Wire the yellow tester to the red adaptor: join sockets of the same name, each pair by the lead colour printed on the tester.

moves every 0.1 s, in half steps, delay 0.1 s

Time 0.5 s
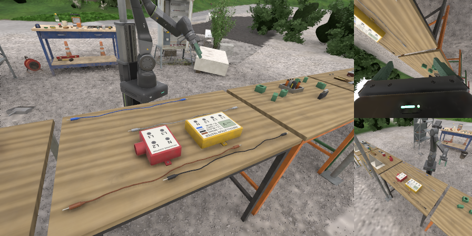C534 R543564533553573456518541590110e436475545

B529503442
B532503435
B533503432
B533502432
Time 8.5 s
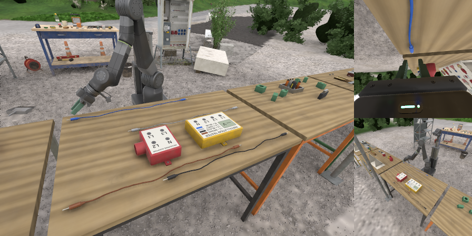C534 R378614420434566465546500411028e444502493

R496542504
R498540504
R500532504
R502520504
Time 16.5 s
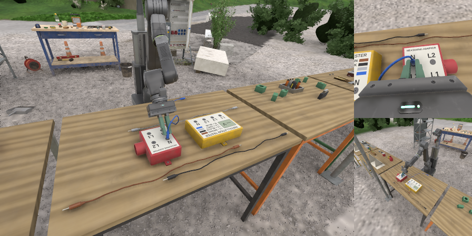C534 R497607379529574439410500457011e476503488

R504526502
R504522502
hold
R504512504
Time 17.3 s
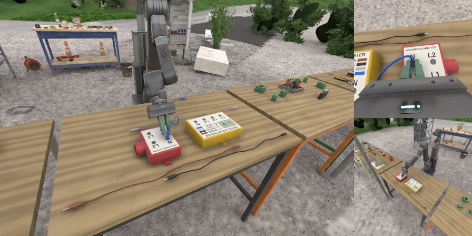C534 R497608379529574439410500457011e476503487

R504500504500500500517
hold
hold
hold
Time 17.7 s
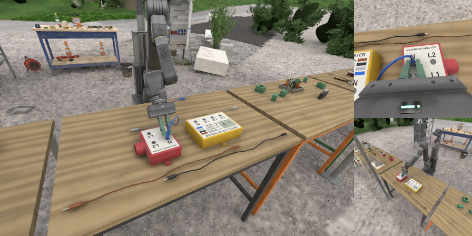C534 R497608379529574439410500457025e476503487

R502500502
hold
R499488510
R496468522
R492444537500502504500
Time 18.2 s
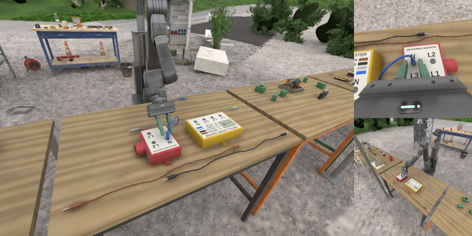C534 R497606380529574440410500457028e476502488

R490428551501506508500
R489430561504512515500
R491444559506520521500
R494456556507526525500
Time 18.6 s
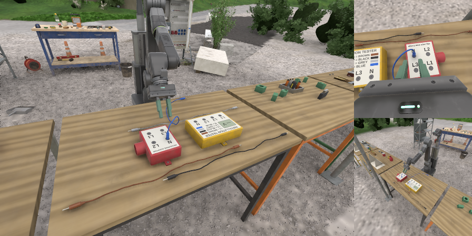C534 R494591391519577440408494462028e472498505

R494462556511528525500
R495466560513528524500
R497468560516528520500
R499472562518526518500
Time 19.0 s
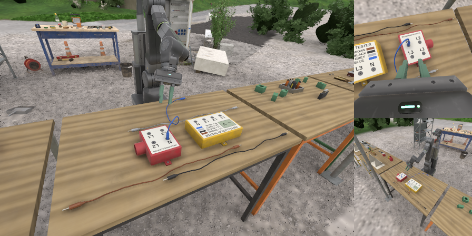C534 R493583403492584446404479481028e470496515

R501476566522526517500
R504480569523528513500
R508484569525528511500
R508486571525528507500
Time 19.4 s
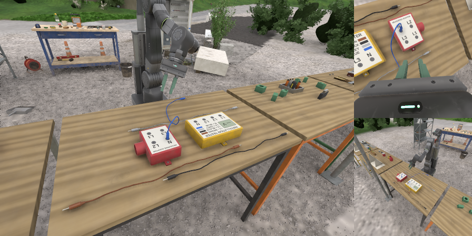C534 R492577417473589463405470497028e469496518

R510488574526530505500
R514488578526530503500
R517492578524530499500
R517496578523532496500
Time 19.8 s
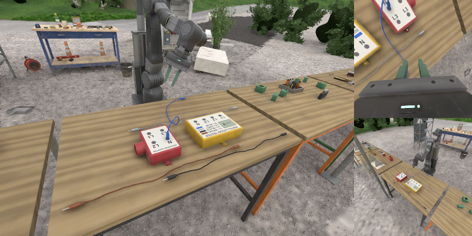C534 R494574433464592486407466512028e470496519

R517498580523532496500
R519502579523532494500
R521504579523532492500
R522508577523532492500
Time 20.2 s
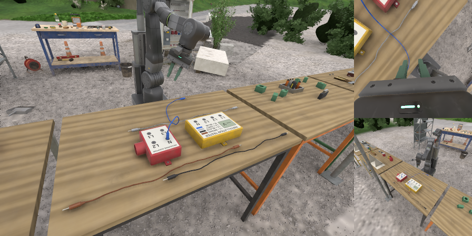C534 R498573449466594509411465529028e469496520

R522510575523532492500
R524514573523532490500
R524516571521530488500
R523518565522530486500
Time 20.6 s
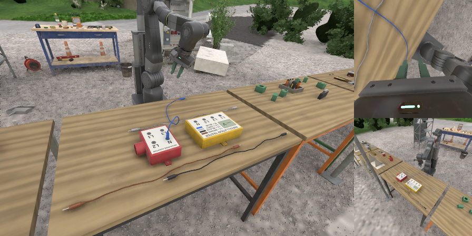C534 R502575465476592532418464544028e467495522

R523520561522530482500
R522524557520528480500
R522524553516528480500
R523528549515528477500
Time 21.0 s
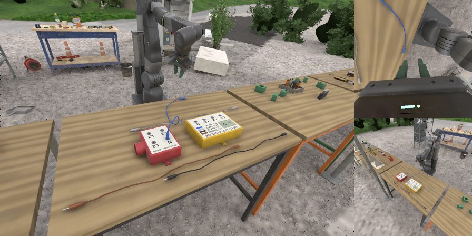C534 R506579478497587548424466556028e464495525

R521530545513526475500
R520534540509526475500
R520536538505526472500
R520540534503526472500
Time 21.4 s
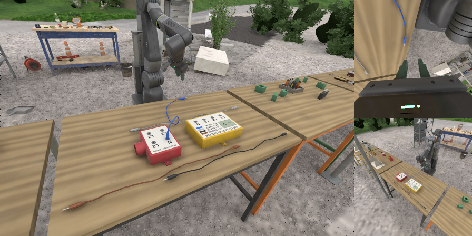C534 R511586487523581554431475568028e460496531

R519544530501526474500
R517550526497526473500
R516556522493526473500
R514564518491524475500
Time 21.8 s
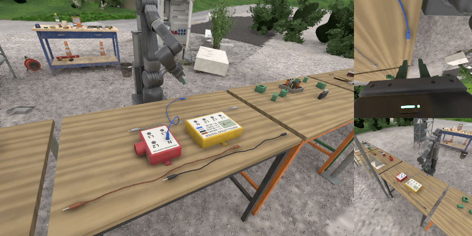C534 R514596492550574546442488581028e457496536

R511570513492520479500
R507568509493514487500
R505556507
R503538506
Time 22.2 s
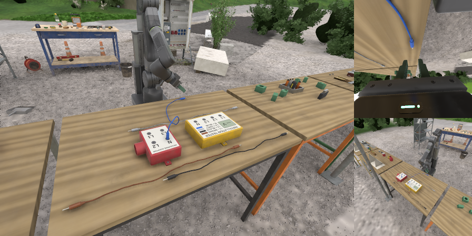C534 R516610494564568535453500588028e461496532

hold
hold
hold
R502522502
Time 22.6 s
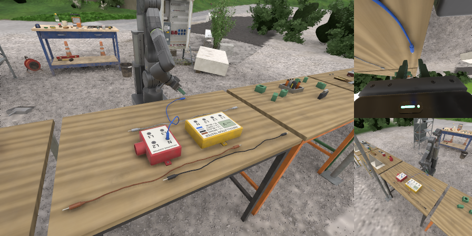C534 R516613495564568535453500588028e463495527

R504542502
R504544502500502500500
R502538502
R502528504
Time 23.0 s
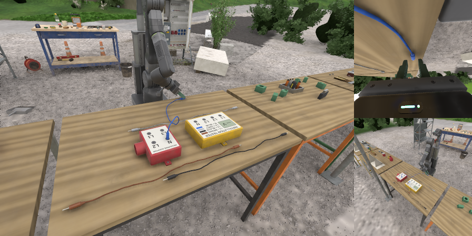C534 R516621494565568534453500588028e468496517

R502518502
hold
hold
R504502504
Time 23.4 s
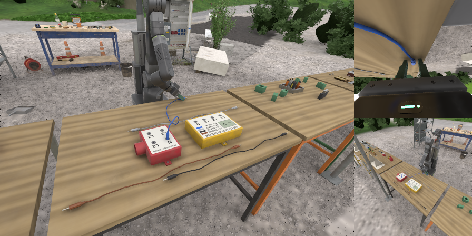C534 R516624494565568534453500588028e472497511

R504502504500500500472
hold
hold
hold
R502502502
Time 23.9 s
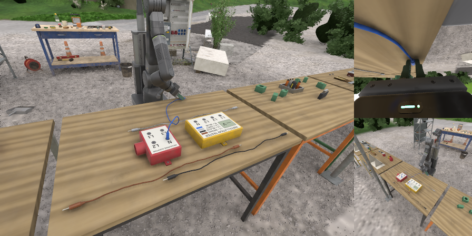C534 R516624495565568534453500588011e472497511

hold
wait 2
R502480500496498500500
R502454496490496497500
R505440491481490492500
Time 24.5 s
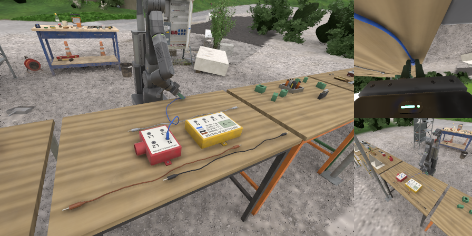C534 R516621494565568534452502588011e470496514

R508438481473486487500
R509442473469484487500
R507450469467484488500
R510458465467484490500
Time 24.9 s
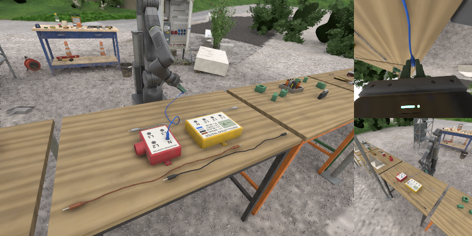C534 R517607489568569526445524580012e460496533

R510462463467484490500
R510466463469484491500
R510470461467484492500
R511474459466484494500
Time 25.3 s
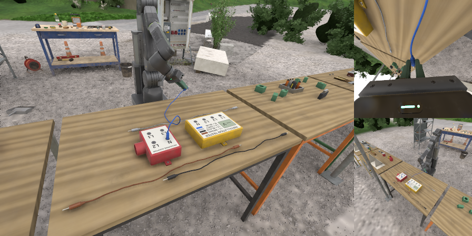C534 R519599480570569518438546564011e457497539

R511478459466484494500
R511480457466484494500
R511480457466484496500
R511482457466484498500
